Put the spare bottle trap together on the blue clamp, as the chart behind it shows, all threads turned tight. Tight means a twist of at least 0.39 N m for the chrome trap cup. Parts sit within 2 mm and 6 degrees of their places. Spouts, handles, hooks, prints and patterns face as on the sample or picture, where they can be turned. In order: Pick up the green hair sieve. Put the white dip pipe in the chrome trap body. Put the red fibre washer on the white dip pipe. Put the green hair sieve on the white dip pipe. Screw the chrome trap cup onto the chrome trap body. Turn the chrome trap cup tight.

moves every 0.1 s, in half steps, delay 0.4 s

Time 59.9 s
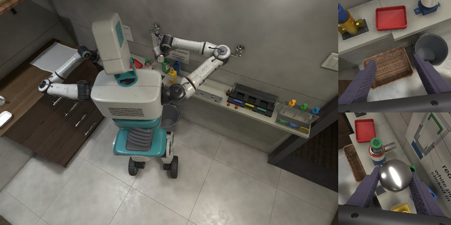C557 R461720510472581551586497552057e552669449 L381740508534585540576500435075e305706433

hold
hold
hold
R489500508
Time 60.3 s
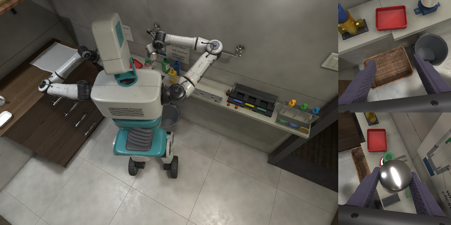C557 R455719513469581550583498555057e546668454 L381740508534585540576500435075e305706433

R474502522
R459510538e456494532
R449520547497500500500
R450538549
R461558543499500501500
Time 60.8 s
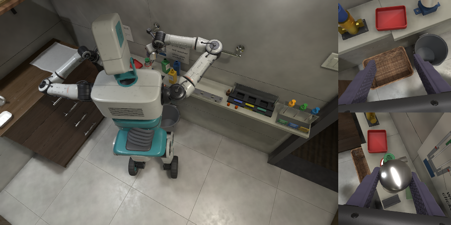C557 R453719514469581550583498555057e544668457 L381740508534585540576500435075e305706433

R477568531
R490566518
R499562507
R499556501499498501500
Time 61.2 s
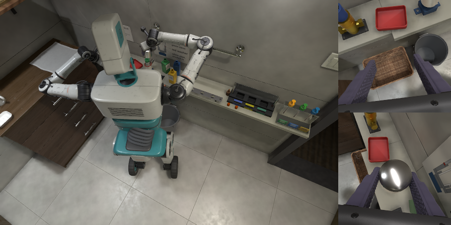C557 R442725524470582548583499555057e532671465 L381740508534585540576500435075e305706433

R500546497e500518503
R501532499500500500500
R500522500
R499516499500502500500
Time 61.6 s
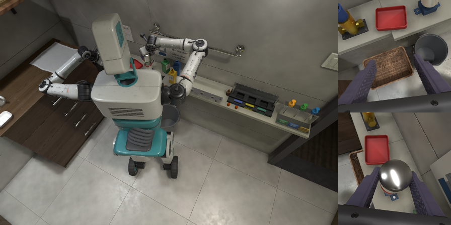C557 R440740528469582548583499555057e531678467 L381740508534585540576500435075e305706433

R500508500500512500500
R503504497500522497500
R504504499499530499500
R504504499499536499500
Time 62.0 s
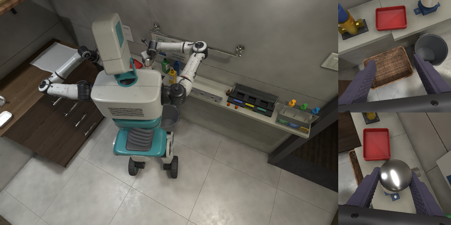C557 R440747528468582548583500555058e531681468 L381740508534585540576500435075e305706433

R504504499499538499500
R503504497499540499500
R503504497499540499500e450490515
R503504497499538499500
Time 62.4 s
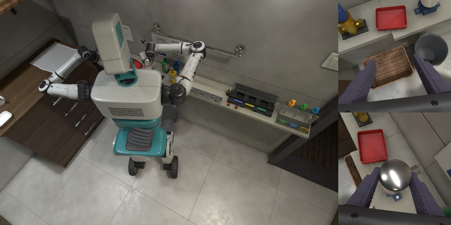C557 R440747528477582553592500540057e526680470 L381740508534585540576500435075e305706433

R503504497499538499500
R503504497499540499500
R503502497499540499500
R503502497499538499500
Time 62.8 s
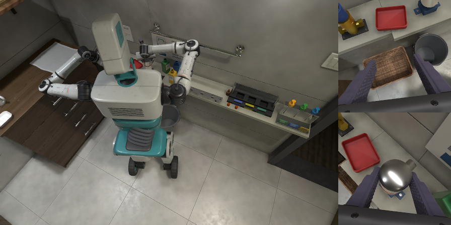C557 R441747528493582557599500511057e516679473 L381740508534585540576500435075e305706433

R503502497499538499500
R503502497497538500500
R501502496497534500500
R501502496497526500500
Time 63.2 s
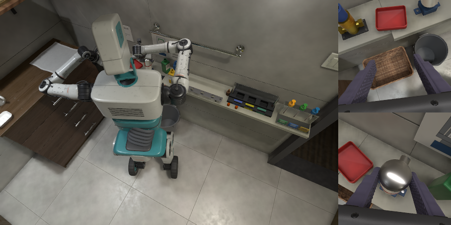C557 R441747528510582557598500482057e505679475 L381740508534585540576500435075e305706433

R500502497497514500500
hold
hold
R500500500500500500500
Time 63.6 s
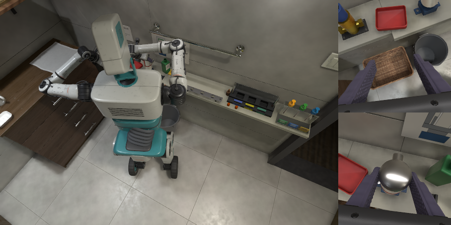C557 R441747528525582552590500456057e496681476 L381740508534585540576500435075e305706433

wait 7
R500500500500500500531
hold
hold
hold
hold
R500502500492488494500
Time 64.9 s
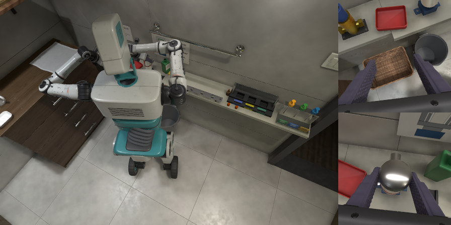C557 R441747528527582551588500452057e495681476 L381740508534585540576500435075e305706433

R500508497482470484500
R500512497468450484500
R499514499452434485500
R500512500442424492500
